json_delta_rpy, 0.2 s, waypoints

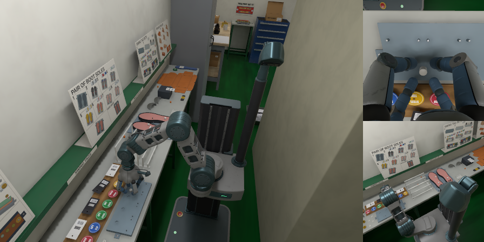R 256 -384 889, 0 0 -100, 72 -69 0, 39, tips 0 -29 157, 30 0 157, 0 29 157, -30 0 157. Base. Camera 967 -11 1855, -81 -15 -56, -21 98 5

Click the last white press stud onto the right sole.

{"arm": {"position": {"x": 0.1, "y": -0.5, "z": -2.1}, "grip": 0.20, "thumb": {"thumb_x": 0.0, "thumb_y": 4.0, "thumb_z": 0.0}, "index": {"index_x": -5.0, "index_y": 0.0, "index_z": 0.0}, "middle": {"middle_x": 0.0, "middle_y": -4.0, "middle_z": 0.0}, "ring": {"ring_x": 5.0, "ring_y": 0.0, "ring_z": 0.0}}, "base": {"forward": 0.1, "left": 0.0, "turn_left": 0.0}}
